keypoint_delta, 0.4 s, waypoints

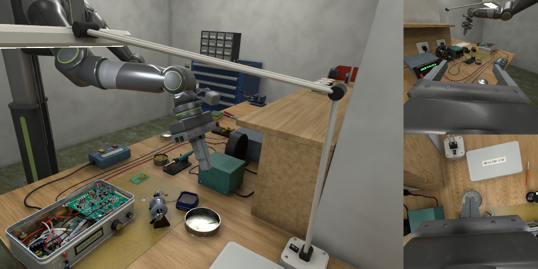R 27 295 529, 36 89 -28, -63 0 -78, 1. L -67 270 1235, 3 7 -100, -100 4 -3, 110. Camera 478, 2 38 93, 100 -6 0

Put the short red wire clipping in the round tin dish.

R500600500496500497502500504 L500500500500499500500499500
